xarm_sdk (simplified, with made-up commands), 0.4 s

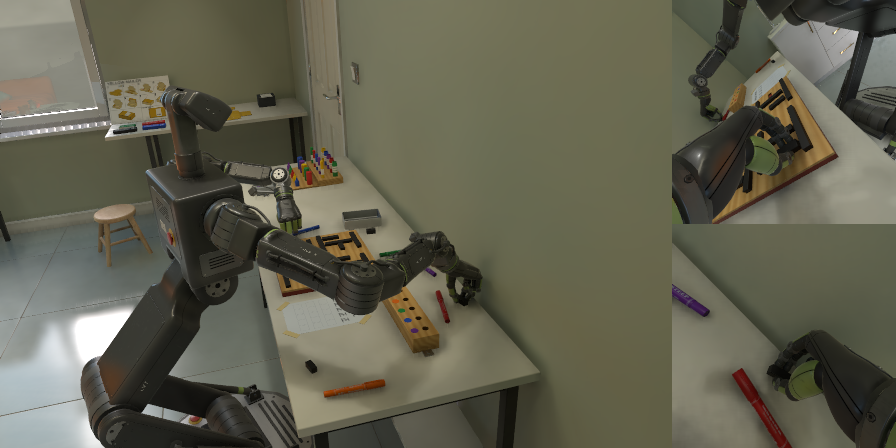R 576 -387 18, 2 0 -100, 100 -8 2, 13, tips 15 32 124, 24 59 125, 6 61 125, -10 40 66, -21 39 60. L 339 182 37, -6 -20 -98, 33 92 -21, 10, tips 14 -35 124, 23 -60 125, 7 -60 125, -10 -43 56, -22 -42 51. Base. Camera -311 -1300 832, 45 79 -42, 85 -52 -7
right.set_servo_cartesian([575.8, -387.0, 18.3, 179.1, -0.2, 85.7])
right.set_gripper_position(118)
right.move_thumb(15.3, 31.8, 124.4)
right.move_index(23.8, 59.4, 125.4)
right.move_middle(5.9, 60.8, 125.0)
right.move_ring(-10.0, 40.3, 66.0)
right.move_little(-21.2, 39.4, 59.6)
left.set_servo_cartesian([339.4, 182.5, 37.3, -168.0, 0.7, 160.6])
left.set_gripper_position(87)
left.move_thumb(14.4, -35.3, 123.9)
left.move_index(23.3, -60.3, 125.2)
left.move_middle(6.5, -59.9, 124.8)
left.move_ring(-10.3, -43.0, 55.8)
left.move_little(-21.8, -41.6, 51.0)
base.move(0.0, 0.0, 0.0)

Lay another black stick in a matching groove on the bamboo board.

right.set_servo_cartesian([575.6, -387.0, 18.5, 179.1, -0.2, 85.7])
right.set_gripper_position(0)
right.move_thumb(16.2, 41.2, 121.6)
right.move_index(22.9, 53.2, 123.5)
right.move_middle(6.0, 57.4, 123.5)
right.move_ring(-10.0, 40.3, 64.0)
right.move_little(-21.2, 39.4, 57.6)
left.set_servo_cartesian([338.7, 181.7, 34.5, -177.4, 0.0, 160.6])
left.set_gripper_position(0)
left.move_thumb(15.5, -51.2, 118.6)
left.move_index(22.2, -52.8, 122.5)
left.move_middle(5.9, -51.1, 121.0)
left.move_ring(-10.6, -42.5, 56.1)
left.move_little(-21.0, -40.8, 52.0)
